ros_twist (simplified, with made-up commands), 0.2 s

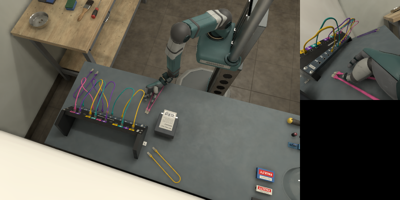R 359 479 863, -5 93 -36, 100 5 -2, 12, tips 16 28 125, 16 66 126, 6 43 74. Base. Camera 144 935 2090, 16 -35 -93, -95 -30 -5

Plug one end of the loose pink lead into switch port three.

twist: {linear: {x: -0.004, y: -0.002, z: -0.039}, angular: {x: 0.00, y: 0.00, z: 0.00}}
gripper: {position: 0.016}
thumb: {thumb_x: 0.001, thumb_y: -0.026, thumb_z: 0.000}
index: {index_x: 0.001, index_y: 0.026, index_z: 0.003}
middle: {middle_x: 0.000, middle_y: 0.000, middle_z: 0.000}
cmd_vel: {linear: {x: 0.000, y: 0.000}, angular: {z: 0.00}}
